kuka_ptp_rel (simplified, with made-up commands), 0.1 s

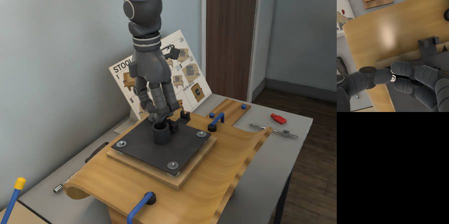R joints 6 126 -20 116 -63 26 5, 482 -698 232, 0 0 -100, -32 95 0, 0, tips 0 -13 159, 15 6 158, -15 12 161. Torso joints 599. Base. Camera 601 -107 625, -21 -81 -54, -95 29 -7

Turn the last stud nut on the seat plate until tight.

PTP_REL {A1 -0.16, A2 0.08, A3 0.21, A4 0.16, A5 0.05, A6 -0.19, A7 10.33}
